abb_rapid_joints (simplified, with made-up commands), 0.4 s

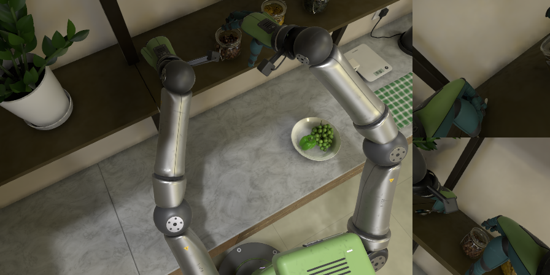R joints 143 15 -98 45 106 -66 21, 627 -67 1608, 44 19 -88, 85 25 47, 96, tips 15 -12 123, 21 106 124, 4 106 125, -13 107 122, -28 104 102. L joints 131 7 -90 33 77 -72 31, 723 121 1542, 44 3 -90, -90 -7 -44, 0, tips 21 -44 80, 18 -47 124, 6 -44 75, -10 -40 66, -23 -39 59. Camera 148 189 2173, 42 -12 -90, -38 -93 -5
T_ROB_R: MoveAbsJ [143.2,14.6,-98.3,45.5,106.3,-66.5,21.1], v10, fine, tool0;
T_ROB_R: g_MoveTo 96.0;
T_ROB_R: Set_thumb [14.9,-12.0,123.1];
T_ROB_R: Set_index [21.1,105.7,124.2];
T_ROB_R: Set_middle [4.0,106.3,125.3];
T_ROB_R: Set_ring [-12.5,106.7,121.6];
T_ROB_R: Set_little [-28.1,104.4,102.2];
T_ROB_L: MoveAbsJ [131.3,7.1,-90.3,32.9,76.7,-72.4,31.0], v10, fine, tool0;
T_ROB_L: g_MoveTo 0.0;
T_ROB_L: Set_thumb [21.4,-43.8,80.4];
T_ROB_L: Set_index [17.6,-47.4,124.4];
T_ROB_L: Set_middle [6.1,-43.7,74.9];
T_ROB_L: Set_ring [-10.0,-40.1,66.4];
T_ROB_L: Set_little [-22.6,-39.1,59.3];

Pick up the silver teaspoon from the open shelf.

T_ROB_L: MoveAbsJ [131.4,15.4,-89.0,41.6,75.8,-73.4,31.1], v150, fine, tool0;
T_ROB_L: Set_thumb [21.4,-44.0,80.5];
T_ROB_L: Set_index [17.4,-48.3,125.0];
T_ROB_L: Set_middle [6.0,-43.5,75.1];
T_ROB_L: Set_ring [-10.2,-40.3,66.4];
T_ROB_L: Set_little [-22.4,-38.6,59.4];
